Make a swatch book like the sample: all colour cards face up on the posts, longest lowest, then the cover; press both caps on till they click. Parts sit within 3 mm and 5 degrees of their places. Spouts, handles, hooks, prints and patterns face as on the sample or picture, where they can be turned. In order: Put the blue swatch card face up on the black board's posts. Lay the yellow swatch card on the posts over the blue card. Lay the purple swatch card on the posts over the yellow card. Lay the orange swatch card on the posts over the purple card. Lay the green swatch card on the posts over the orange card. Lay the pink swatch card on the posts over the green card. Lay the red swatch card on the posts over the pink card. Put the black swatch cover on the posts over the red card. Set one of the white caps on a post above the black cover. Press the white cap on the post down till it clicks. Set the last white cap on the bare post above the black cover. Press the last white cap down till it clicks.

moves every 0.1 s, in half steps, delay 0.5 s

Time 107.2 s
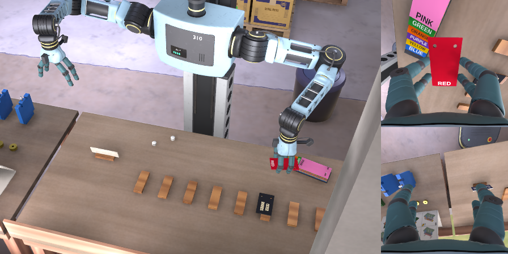C545 R382772584500600500592500460112t519434631i519566631m481566631r481434631e389738657 L592821519499600500492500400051t519534631i519467631m481467631r481534631e631754585

L550516514499526497500e497504520
L531512507
L516510505
L505506503500504500500
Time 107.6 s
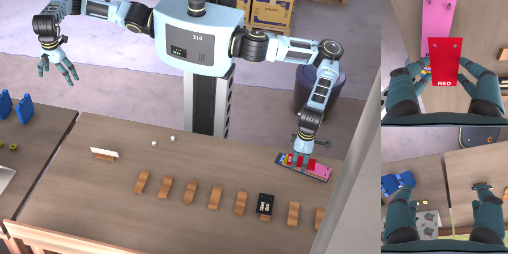C545 R382772584500600500592500460112t519434631i519566631m481566631r481434631e389738657 L607822522499600500465500406051t519534631i519467631m481467631r481534631e631755595

hold
hold
hold
hold
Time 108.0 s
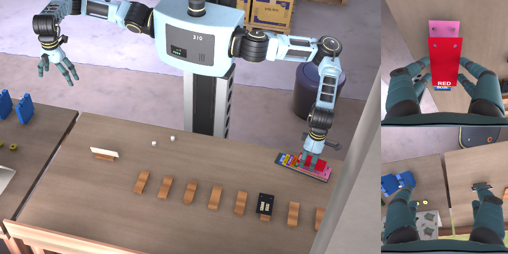C545 R382772584500600500592500460112t519434631i519566631m481566631r481434631e389738657 L615824524500600500452500412051t519534631i519467631m481467631r481534631e631756597

hold
hold
L499500502
hold
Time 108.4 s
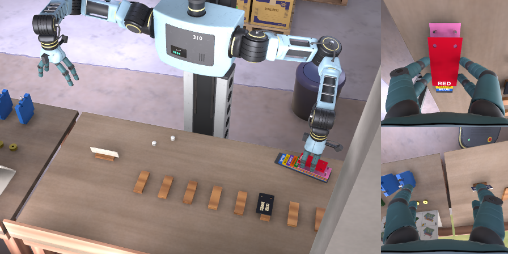C545 R382772584500600500592500460112t519434631i519566631m481566631r481434631e389738657 L615825524500600500451500413051t519534631i519467631m481467631r481534631e631756597

hold
hold
L500498500
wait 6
L507500500
L515500495500498500500
L522500490
L526500488
L522500490
L516502496
L507506500
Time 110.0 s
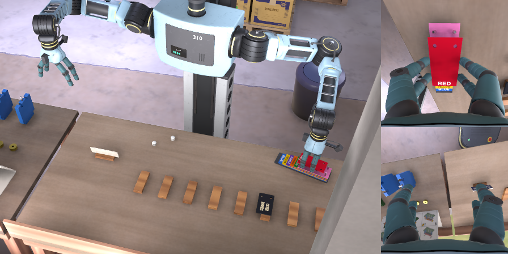C545 R382772584500600500592500460112t519434631i519566631m481566631r481434631e389738657 L616825523500600500451500413051t519534631i519467631m481467631r481534631e631756597

L503510502
L502512501
L502510501
L500508500
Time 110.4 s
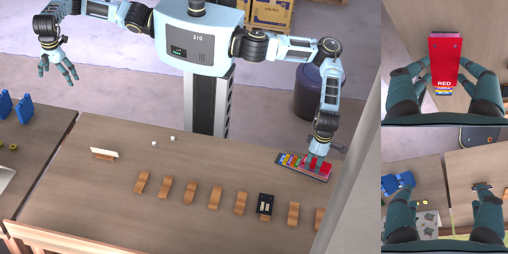C545 R382772584500600500592500460112t519434631i519566631m481566631r481434631e389738657 L619825522500600500452500412051t519534631i519467631m481467631r481534631e631755596

hold
L499502502
hold
hold
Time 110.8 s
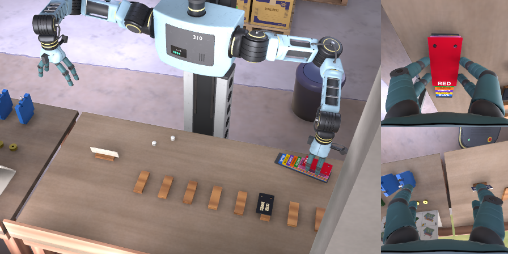C545 R382772584500600500592500460112t519434631i519566631m481566631r481434631e389738657 L620827521500600500452500412051t519534631i519467631m481467631r481534631e631755595

L501504503
L501510503
L502512501
L502512501i500502499m500502499r500498500
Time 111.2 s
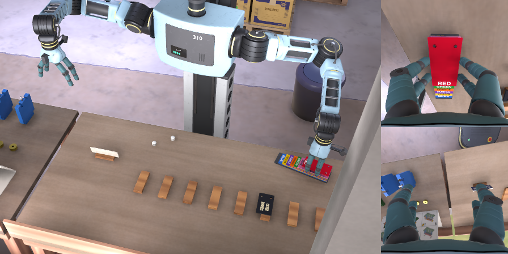C545 R382772584500600500592500460112t519434631i519566631m481566631r481434631e389738657 L620827521500600500452500412051t519534631i519467631m481467631r481534631e631755595

Lt500499500i500501500m500501500r500499500
Lt500501500i500499500m500499500r500501500
Lt500504500i500497500m500497500r500503500
Lt500505500i500496500m500496500r500504500
Lr500504500
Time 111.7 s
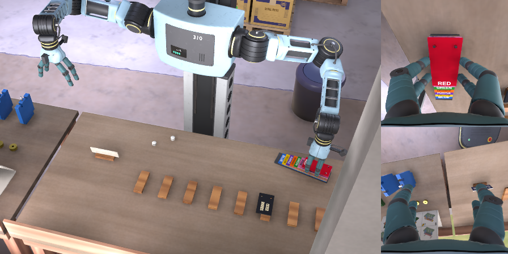C545 R382772584500600500592500460112t519434631i519566631m481566631r481434631e389738657 L620829521500600500452500412051t519534631i519467631m481467631r481534631e631755594

Li500497500m500497500
hold
hold
hold
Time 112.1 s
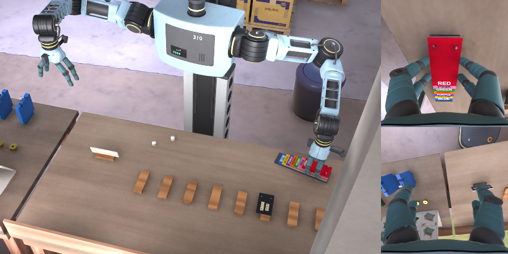C545 R382772584500600500592500460112t519434631i519566631m481566631r481434631e389738657 L620830521500600500452500412055t519536631i519465631m481465631r481535631e631755594

L501492503e499510506
L499484502t500501500i500498500m500498500r500502500e499506509
L497472501500498500500
L495464497500494500500
L488460493500488500500
L482462487500480500500
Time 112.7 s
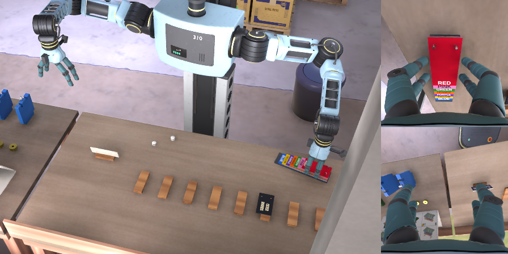C545 R382772584500600500592500460112t519434631i519566631m481566631r481434631e389738657 L620829521500600500452500412061t519539631i519462631m481462631r481538631e631755594

L471470478500470500500
L462480470500462500500
L455490463500454500500e499504455
L451496461500450500500e498504450
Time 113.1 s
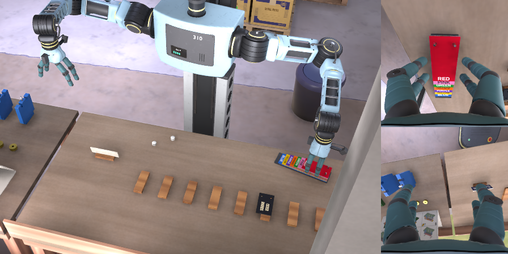C545 R382772584500600500592500460112t519434631i519566631m481566631r481434631e389738657 L619825521500600500454500411063t519540631i519460631m481460631r481540631e631755595

L450498458500448500500
L448498459500448500500
L448498459499448502500
L448498459499446502500
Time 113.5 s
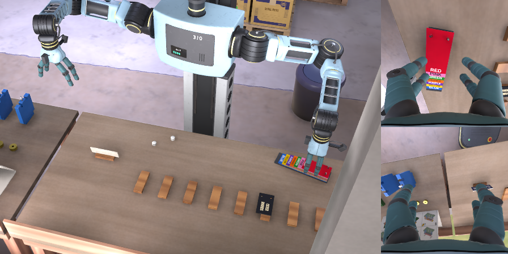C545 R382772584500600500592500460112t519434631i519566631m481566631r481434631e389738657 L614821517500600500471500404063t519540631i519460631m481460631r481540631e631755590

L449498457497446501500
L449498457500446500500
L446500458500446500500
L446500458500446500500
